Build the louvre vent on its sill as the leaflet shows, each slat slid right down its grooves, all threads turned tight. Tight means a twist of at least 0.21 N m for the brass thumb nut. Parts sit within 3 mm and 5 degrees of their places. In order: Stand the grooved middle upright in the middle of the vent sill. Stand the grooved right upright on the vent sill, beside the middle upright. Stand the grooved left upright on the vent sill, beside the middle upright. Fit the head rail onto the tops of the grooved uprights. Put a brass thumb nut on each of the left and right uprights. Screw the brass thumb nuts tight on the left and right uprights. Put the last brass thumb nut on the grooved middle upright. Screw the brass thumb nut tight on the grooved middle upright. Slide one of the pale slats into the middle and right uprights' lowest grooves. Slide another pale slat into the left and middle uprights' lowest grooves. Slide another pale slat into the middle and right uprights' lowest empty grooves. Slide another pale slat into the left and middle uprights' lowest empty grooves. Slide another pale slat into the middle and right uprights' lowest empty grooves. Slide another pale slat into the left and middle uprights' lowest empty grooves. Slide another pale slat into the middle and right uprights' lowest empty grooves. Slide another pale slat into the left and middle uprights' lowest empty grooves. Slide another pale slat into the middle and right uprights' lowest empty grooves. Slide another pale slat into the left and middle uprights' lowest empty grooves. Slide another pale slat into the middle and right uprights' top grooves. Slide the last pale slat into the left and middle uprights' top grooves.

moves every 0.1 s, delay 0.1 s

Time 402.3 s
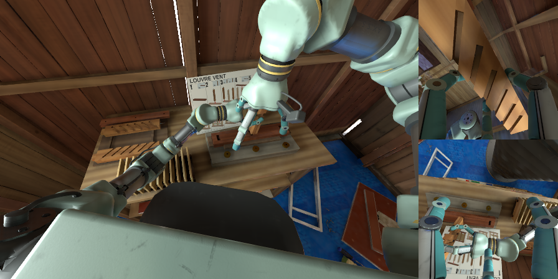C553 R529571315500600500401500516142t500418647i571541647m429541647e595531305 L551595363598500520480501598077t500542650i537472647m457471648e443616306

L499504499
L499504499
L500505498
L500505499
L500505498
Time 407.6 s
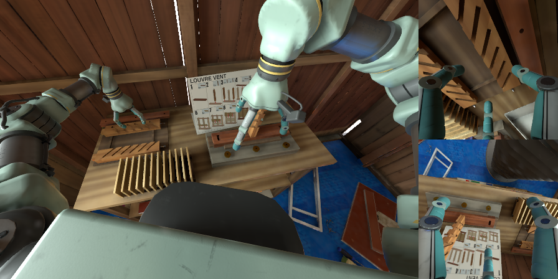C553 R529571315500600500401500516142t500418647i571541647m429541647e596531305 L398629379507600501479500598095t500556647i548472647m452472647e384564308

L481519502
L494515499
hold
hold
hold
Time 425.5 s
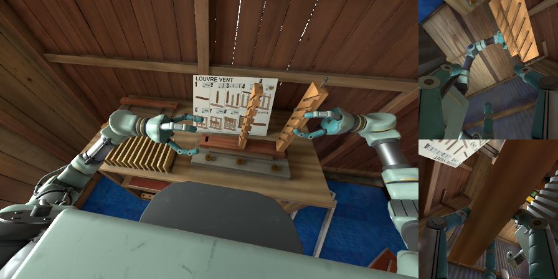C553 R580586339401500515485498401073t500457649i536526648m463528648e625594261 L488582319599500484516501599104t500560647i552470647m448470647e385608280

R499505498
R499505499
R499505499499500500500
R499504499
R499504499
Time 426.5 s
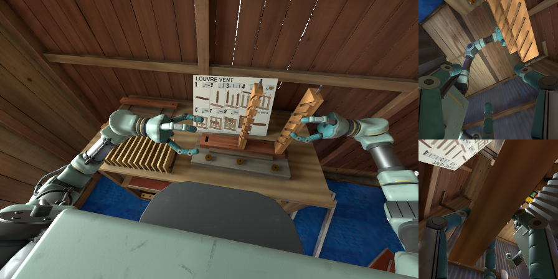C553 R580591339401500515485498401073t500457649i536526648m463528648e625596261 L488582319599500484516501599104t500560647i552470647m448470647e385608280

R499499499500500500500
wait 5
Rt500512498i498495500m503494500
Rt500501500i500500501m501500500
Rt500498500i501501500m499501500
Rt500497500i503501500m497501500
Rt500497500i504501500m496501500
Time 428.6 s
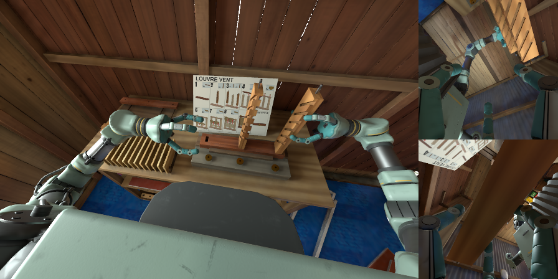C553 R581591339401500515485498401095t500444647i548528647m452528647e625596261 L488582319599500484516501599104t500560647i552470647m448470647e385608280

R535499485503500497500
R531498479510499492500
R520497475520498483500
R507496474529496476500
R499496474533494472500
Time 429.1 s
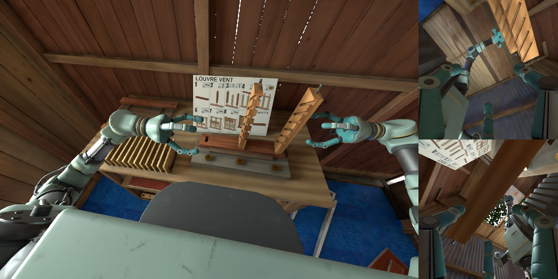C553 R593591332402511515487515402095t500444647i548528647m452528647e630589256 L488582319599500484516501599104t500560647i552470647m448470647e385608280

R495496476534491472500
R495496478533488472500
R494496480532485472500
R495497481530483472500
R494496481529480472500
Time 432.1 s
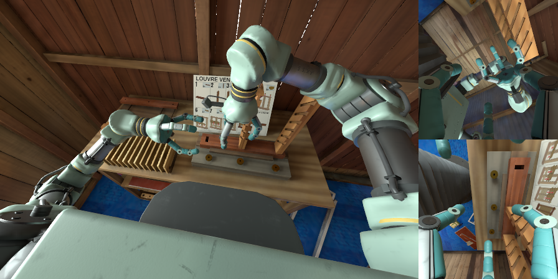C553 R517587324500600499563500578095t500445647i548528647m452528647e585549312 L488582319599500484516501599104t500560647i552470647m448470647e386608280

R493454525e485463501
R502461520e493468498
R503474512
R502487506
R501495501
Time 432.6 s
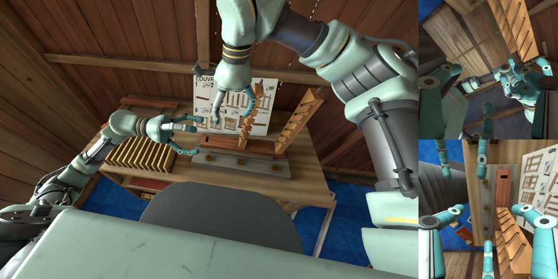C553 R513572333500600500563500578095t500445647i548528647m452528647e577535313 L488582319599500484516501599104t500560647i552470647m448470647e386608280

hold
hold
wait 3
R502500498
hold
hold
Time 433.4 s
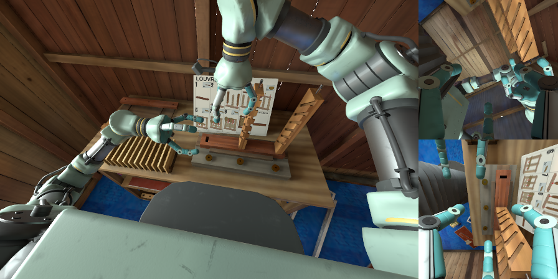C553 R513571334500600500563500578095t500445647i548528647m452528647e577534313 L488583319599500484516501599104t500560647i552470647m448470647e386608280

hold
B500501501
B501507507
R501498499 B502520518
B504534532
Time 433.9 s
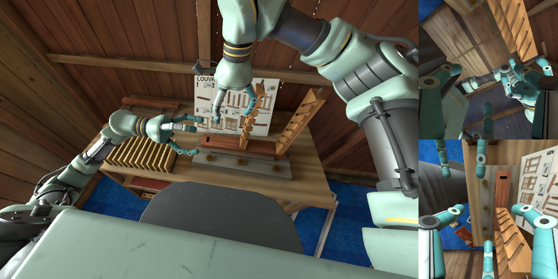C553 R513571334499600500563500578095t500445647i548528647m452528647e577534313 L488582319599500484516501599104t500560647i552470647m448470647e385608281

B505546543
B505554550
B505557553
B505555551
B504548546
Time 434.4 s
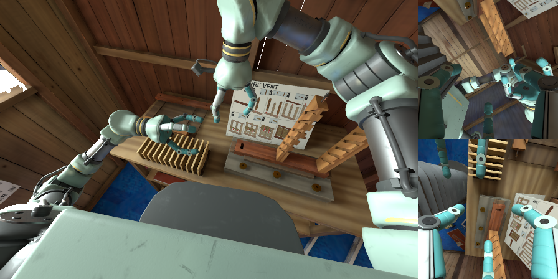C553 R513571334500600500563500578095t500445647i548528647m452528647e577534312 L488583319599499484516501599104t500560647i552470647m448470647e386608279

B504538536
B503525524
B502512511
B503510511
B508520521
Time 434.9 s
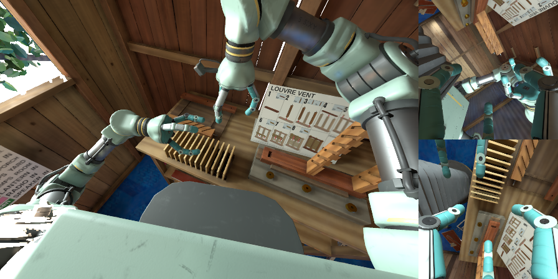C553 R515571333500600500563500578095t500445647i548528647m452528647e580534312 L490583318599499484516501599104t500560647i552470647m448470647e388608280

B514535535
B518547546
B520554553
B520556555
B519553552
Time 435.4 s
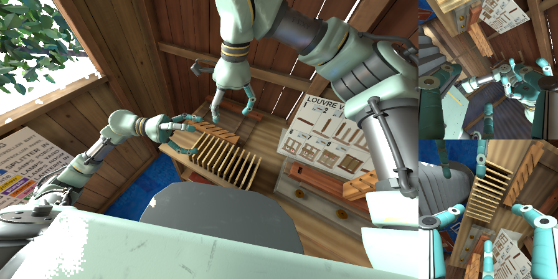C553 R513571334500600499563500578095t500445647i548528647m452528647e581534309 L488583319599499484516501599104t500560647i552470647m448470647e390608279

B516544544
B512532532
B507517518
hold
hold
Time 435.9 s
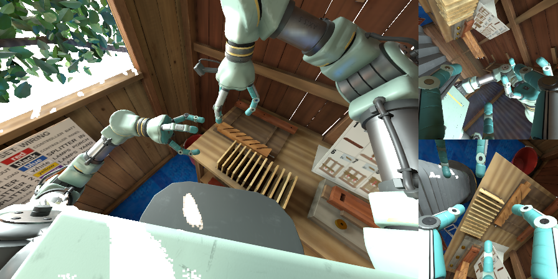C553 R515571333500600500563500578095t500445647i548528647m452528647e581534311 L490583318599499484516501599104t500560647i552470647m448470647e389608279

hold
hold
hold
hold
hold
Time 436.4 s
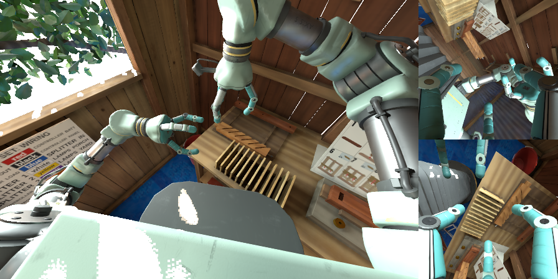C553 R513571334500600500563500578095t500445647i548528647m452528647e577534313 L488583319599500484516501599104t500560647i552470647m448470647e386608280

hold
hold
hold
hold
R501500500
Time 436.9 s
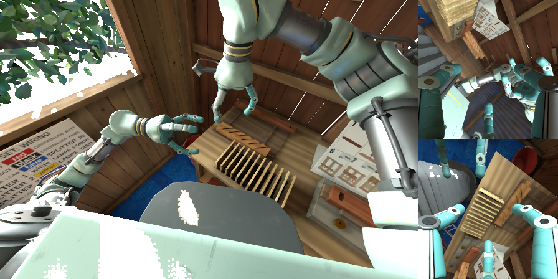C553 R514571334500600500563500578095t500445647i548528647m452528647e577534313 L488582319599500484516501599104t500560647i552470647m448470647e386608280

R505508504
R511519510
R518533518
R523542524
R526549528
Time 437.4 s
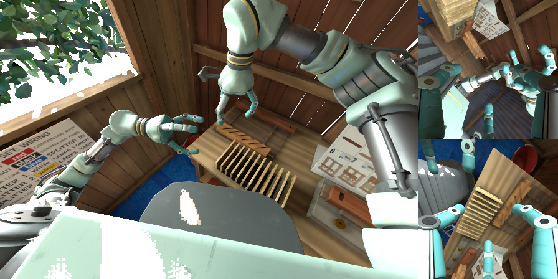C553 R518579339500600500563500578095t500445647i548528647m452528647e580538313 L488583319599500484516501599104t500560647i552470647m448470647e386608280

R526551529e513536498
R526551529e509536498
R526551529e506535498
R527551529e505531497
R527551529e502531497
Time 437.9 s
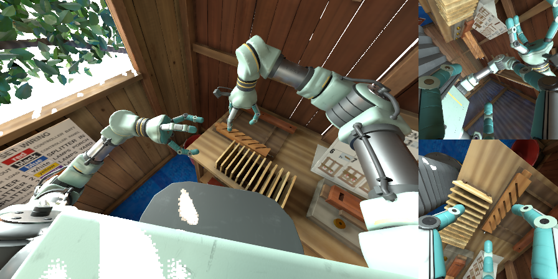C553 R527600351500600499563501578095t500445647i548528647m452528647e585553312 L488583319599500484516501599104t500560647i552470647m448470647e386608279

R527551529e499530497
R526552528e495530498
R525550527e491528499
R522547524e487525501
R515539516e488522500
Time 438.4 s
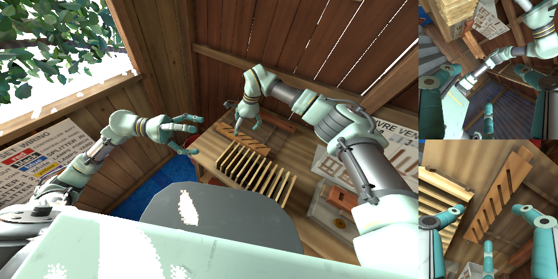C553 R539623364500600499563501578095t500445647i548528647m452528647e585565311 L488583319599500484516501599104t500560647i552470647m448470647e386608280

R508530508e490519499
R502517501
hold
hold
hold
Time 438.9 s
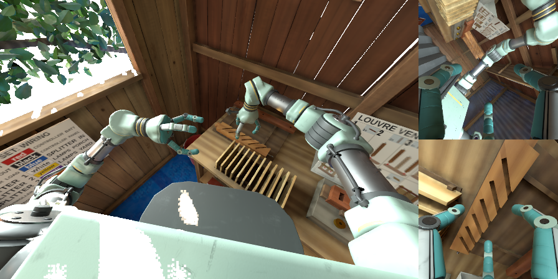C553 R543636369500600500563500578095t500445647i548528647m452528647e582573310 L488583319599500484516501599104t500560647i552470647m448470647e386608279

hold
hold
hold
R500498499
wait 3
R502507498
R502515498500499499500
R503520498
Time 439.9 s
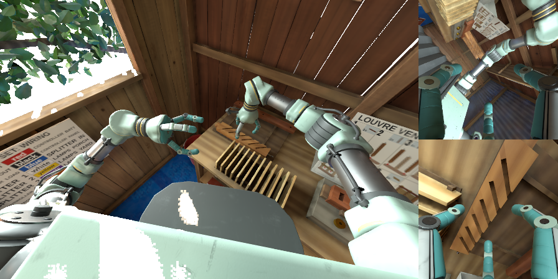C553 R543636369500600500563500578095t500445647i548528647m452528647e582573310 L488583319599500484516501599104t500560647i552470647m448470647e386608279

R501518499
R501515499
R501514498
R501513498
R501511498
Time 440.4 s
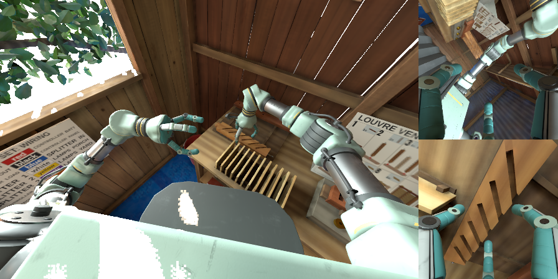C553 R543644369501600500562500578095t500445647i548528647m452528647e580577309 L488583319599500484516501599104t500560647i552470647m448470647e386608279

R500507499
hold
hold
hold
Rt500510500i491495500m509495500
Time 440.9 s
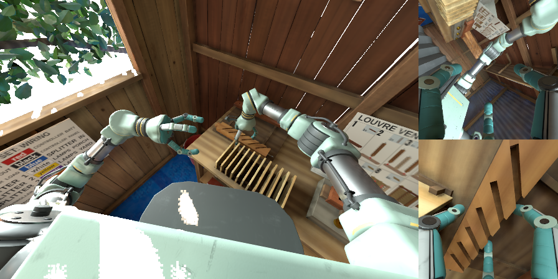C553 R543648369501600500562500578095t500445647i548528647m452528647e579579309 L488583319599500484516501599104t500560647i552470647m448470647e386608279

Rt500521501i485491500m514492501
Rt500516503i485491500m514492501
Rt500522499i486491499m513492500
Rt500525497i487487498m513489498
Rt500525496i490487498m510489498
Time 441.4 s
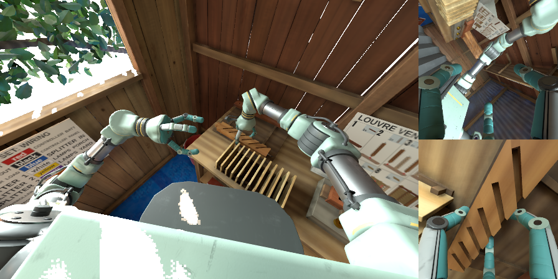C553 R543648369500600500562500578073t500454650i536525648m464524648e579579309 L488583319599500484516501599104t500560647i552470647m448470647e386608280

R502500499501500500500i493486498m506488498
Ri495486499m505488499
Rm504488499
hold
hold
R501490499 L505493505t500502500i501500500m499499500
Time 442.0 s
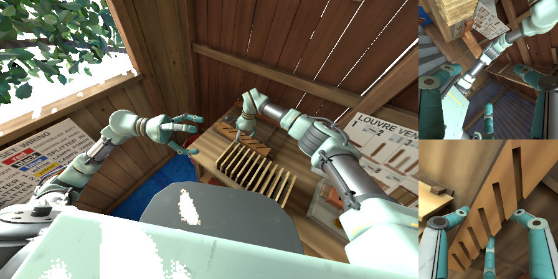C553 R543648369500600500562500578071t500455650i535525648m465525648e580579309 L488583319599500484516501599104t500560647i552470647m448470647e386608280

R501480499 L508487512
R501466500501502501500 L512479520
R501457499500505503500 L514476522
R502446499501513508500e516481500 L512477520m499500500
R502438498500520512500 L510483515
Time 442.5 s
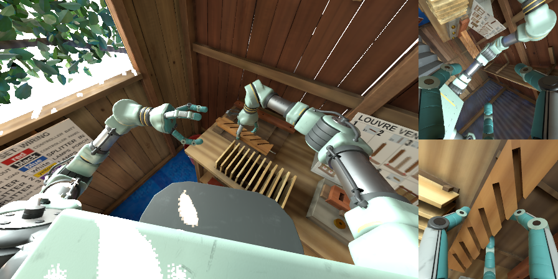C553 R543637369498600500565501576071t500455650i535526648m465525648e582574309 L492576326599500484516501599106t500561647i553470647m448470647e390606287

R503434498500527517500 L506490508
R502433498498531519500
R503435498496533522500
R502436498493534523500e516493493
R503440498491534524500e512498495
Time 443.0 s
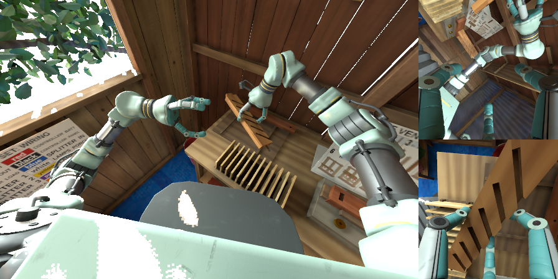C553 R543611369476597504587520546071t500455650i535526648m465525648e593567307 L494573329599500484516501599106t500561647i553470647m447470647e392605293

R502443498488533524500
R503445498486532524500
R502446497485531524500
R500448493483530525500
R498450488481529525500
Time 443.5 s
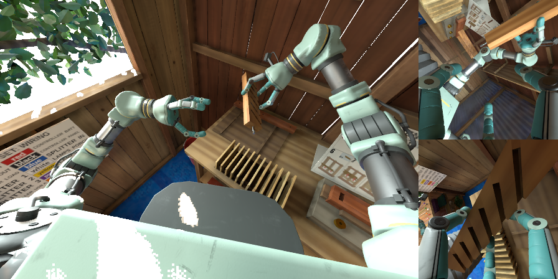C553 R543586369445583508583555493071t500456650i535526648m465526648e599566304 L494573329599500484516501599106t500561647i553470647m447470647e392604293

R494457478478527526500e502522493
R489465468477525526500e500535490
R485480459475522526500e494553485
R483493453474521527500e490563480
R482505451472519527500e482572474
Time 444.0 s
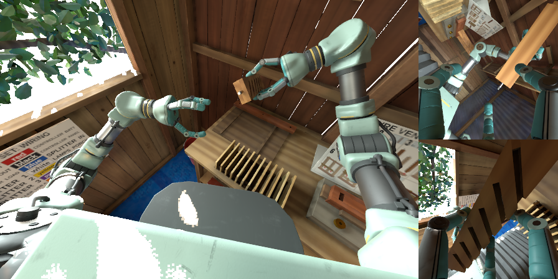C553 R539568359421560513544570444071t500456650i535526649m466526648e600578299 L494573329599500484516501599106t500561647i553470647m447470647e392605293

R482513449471517527500e475575468
R481518448470514527500e466575464
R480520446469511528500e458573458
R478521444469509527500e451569453
R478521444471506526500e447562449
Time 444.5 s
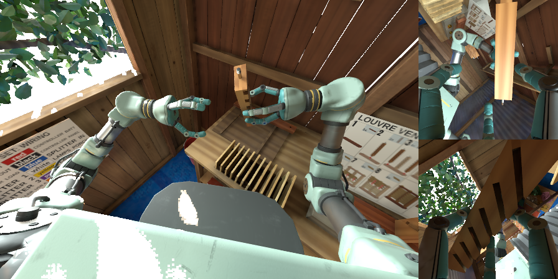C553 R530573337406530515500545411071t500456650i535526649m466526648e588611285 L494573329599500484516501599106t500561647i553470647m447470647e392605293

R478521445474504523500e447553447
R480520448477502520500e450542447
R501499500500500500500
hold
hold
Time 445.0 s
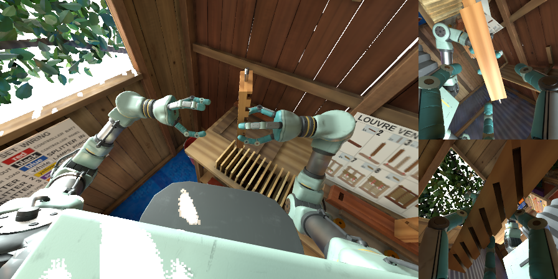C553 R525577323402512517486521403071t500456650i535526649m466526648e576626272 L494573330599500484516501599106t500561647i553470647m447470647e393605293

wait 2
R501498499
R501494499
R500491499
R500488500
hold
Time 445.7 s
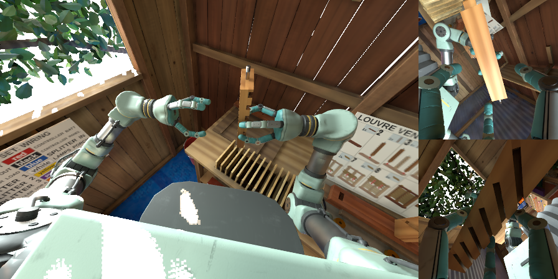C553 R526576323402512517486521403071t500456650i535526649m466526648e576625274 L494573330599500484516501599106t500561647i553470647m447470647e393605294

R501495500
hold
hold
hold
R501495500e500496501 L501495499e501497501
R501488500e500489501 L501488499e501489501
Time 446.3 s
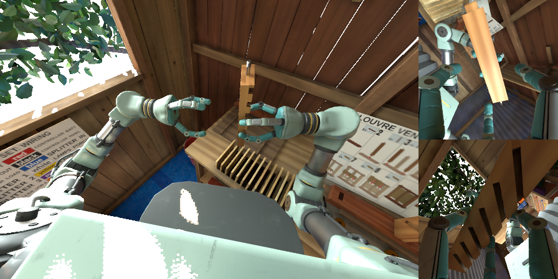C553 R525574324402512516486521403071t500456650i535526649m466526648e576624275 L494573330599500484516501599106t500561647i553470647m447470647e393605294

R501479499e500480501 L501479499e501480501
R501473498e500474501 L501473498e500474501
R500474496e500474499 L500474497e501475500
R500481497e500481499 L500482497e501482500
hold
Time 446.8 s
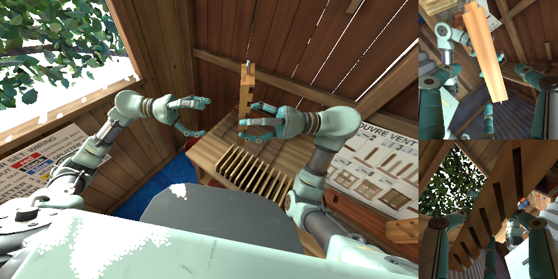C553 R525574323402512516486521403071t500456650i535526649m466526648e576625275 L494572329599500484516501599106t500561647i553470647m447470647e392605294

hold
hold
hold
hold
hold
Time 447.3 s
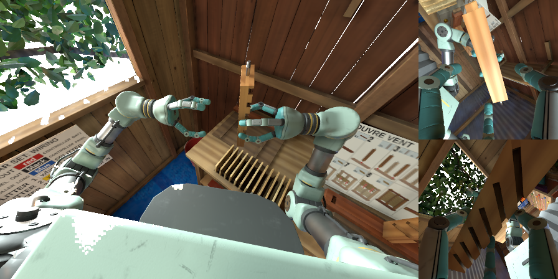C553 R525574323402512516486521403071t500456650i535526649m466526648e576625274 L494573330599500484516501599106t500561647i553470647m447470647e392605293

R500490498 L506493495
R501482498 L512487493
R501473499 L518480490
R501471499 L521477490
R501472499 L519479490
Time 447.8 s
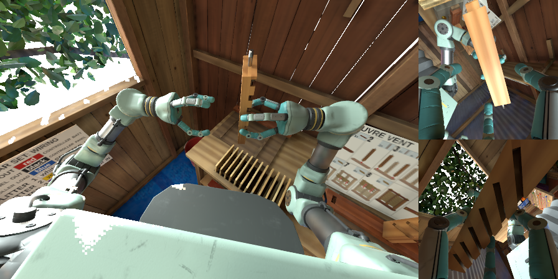C553 R525568323402512517486521403071t500456650i535526649m466526648e576622278 L498569328599500484516501599106t500561647i553470647m447470647e394604296

R500478498 L514483491
R500486498 L508490494
hold
hold
hold
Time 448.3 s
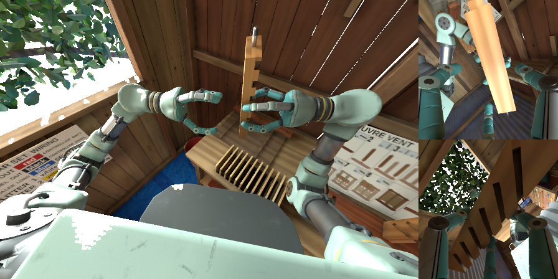C553 R525561323402512516486521403071t500456650i535526649m466526648e577617284 L503563325599500484516501599106t500561647i553470647m447470647e397602300

hold
B500500495
B500499485
B500498473
B499497463
B499496453
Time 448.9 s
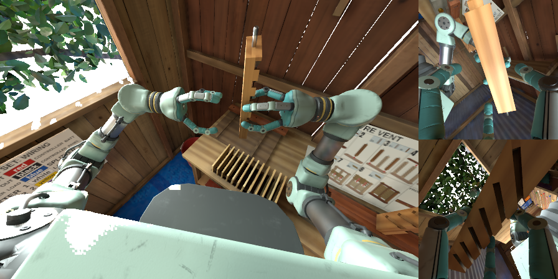C553 R525561323402512516486521403071t500456650i535526649m466526648e577617285 L503563325599499484516501599106t500561647i553470647m447470647e396602299

B499496443
B500495435
B500495428
B499494422
B499494418
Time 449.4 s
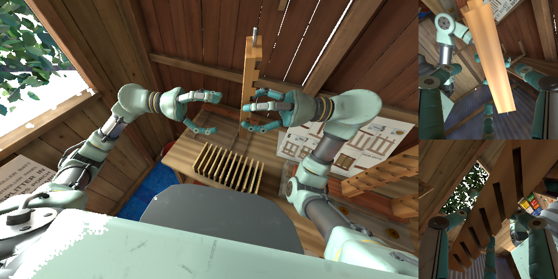C553 R525561323402512516486521403071t500456650i535526649m466526648e575617286 L503563325599500484516501599106t500561647i553470647m447470647e395602297

B499493416
B499493414
B499493414
B499494417
B499494421
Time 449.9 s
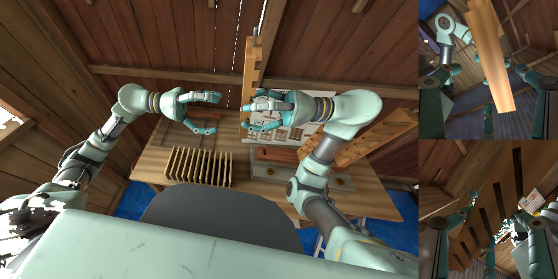C553 R525561323402512516486521403071t500456650i535526649m466526648e577617284 L503563325599500484516501599106t500561647i553470647m447470647e397602300

B499495426
B500495432
B500496440
B500496449
B499497458
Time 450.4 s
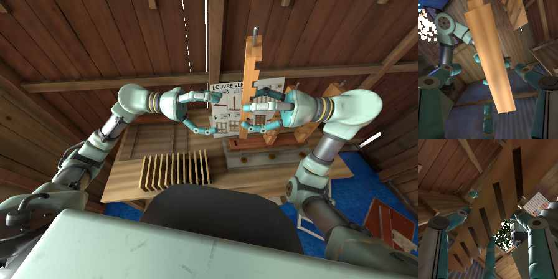C553 R525561323402512516486521403071t500456650i535526649m466526648e575617285 L503563325599500484516501599106t500561647i553470647m447470647e395602298

B500497469
B500498480
hold
hold
hold
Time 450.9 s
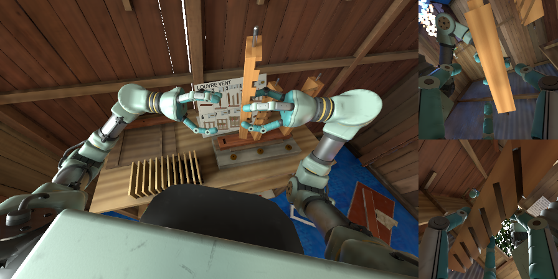C553 R525561323402512516486521403071t500456650i535526649m466526648e577617284 L503563325599500484516501599106t500561647i553470647m447470647e396602300

hold
hold
hold
R501506499497500502500
R500515499494500505500
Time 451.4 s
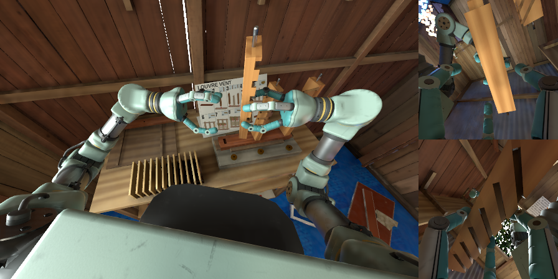C553 R525561323402512516486521403071t500456650i535526649m466526648e577617284 L503563325599500484516501599106t500561647i553470647m447470647e397602300

R499524499489500509500
R498527498487500512500
R498525498488500511500
R499519499491500507500
R500510499
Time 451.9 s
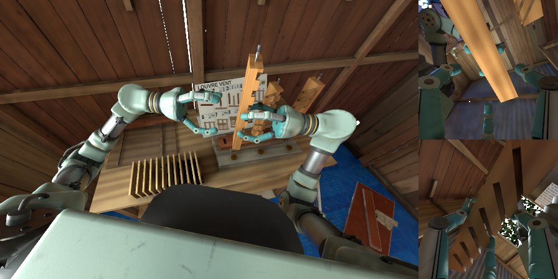C553 R524572323401501515485503401071t500456650i535526649m466526648e571626274 L503563325599500484516501599106t500561647i553470647m447470647e397602300

R501503499498500501500
hold
hold
hold
L511499497
L522500496
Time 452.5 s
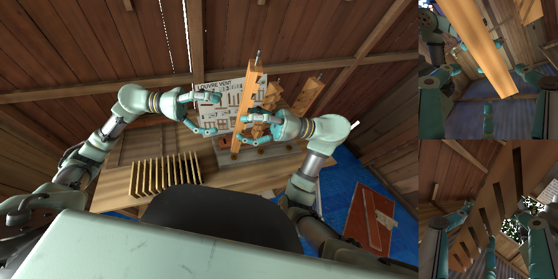C553 R524574323401500515485500401071t500456650i535526649m466526648e570628272 L503563325599500484516501599106t500561647i553470647m447470647e397602300

L532501494
L535501494
L532500494
L526499495
L521499495
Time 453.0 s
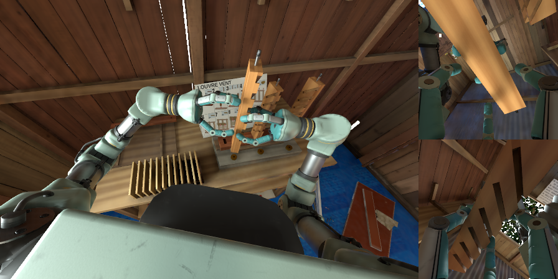C553 R524574323401500515485500401071t500456650i535526649m466526648e569628272 L516564324599500484516501599106t500561647i553470647m447470647e405603305

L517499496
L512498496
hold
hold
hold
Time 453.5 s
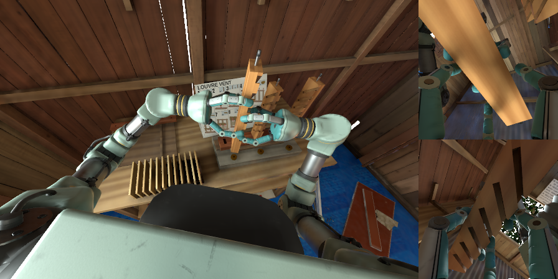C553 R524574323401500515485500401071t500456650i535526649m466526648e569628272 L522564323599500484516501599106t500561647i553470647m447470647e410603308

Lt500489500i491505500m509505500
Lt500475500i483509500m517509500
Lt500486504i484509501m516509501
Lt500479499i487508500m513508500
R500499499 L500499498t500475497i488509500m513510500
Lt500473494i487511498m513512498
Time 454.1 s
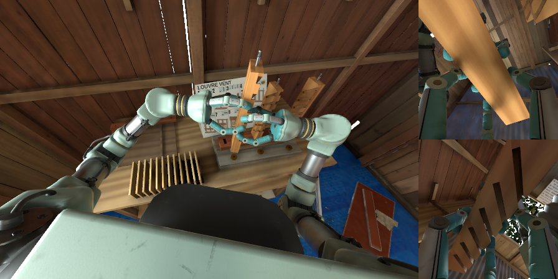C553 R525574323401500515485500401071t500456650i536526649m466527648e569628271 L521564323599500485515501599075t500547649i537476647m462475648e410603308

Lt500475495i489513498m511514498
Li492514498m508515498
Li493513498m507515498
Li494513499m506515498
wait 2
Rt500511499i496494500m503495500
Rt500501500i500500501m501500500
Rt500498500i501501500m498500500
Rt500497500i502500500m497500500
Rt500496499i504500499m495500500 L501498498500500499500
Rt500492498i507501499m492500499
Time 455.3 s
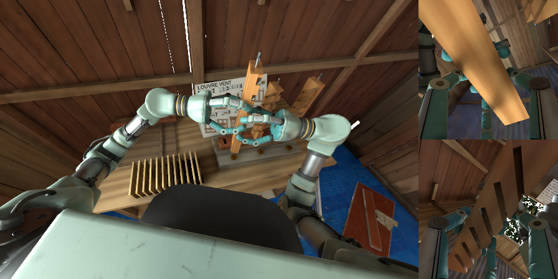C553 R524574323401500515485500401075t500454650i537529649m466529648e569628271 L521564323599500484516501599071t500545649i535476648m465475648e410603308

Rt500489497i514503497m484504498
Rt500487497i521506496m478507497 L500498498
Rt500492498i517504497m479506497
Rt500497499i505501499m493499499
R506499497i496497501m504495501
